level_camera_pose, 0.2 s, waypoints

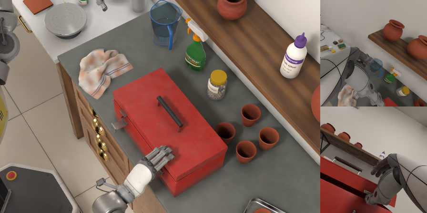R 25 1457 731, 66 40 64, 35 -91 20, 59, tips 12 13 134, 25 87 135, 6 90 135, -11 86 131. L -145 1181 1157, 71 67 -22, -8 -23 -97, 104, tips 9 10 133, 25 -112 135, 7 -113 135, -11 -113 131. Camera 1621, 1 85 53, 100 -1 0
R506864433566540564535409520059t500500500i500500500m500500500r500500500 L464795539571567478492477403104t500500500i500500500m500500500r500500500

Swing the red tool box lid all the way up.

R507858433568533565531406515044t501511499i500496500m500498500r500499500
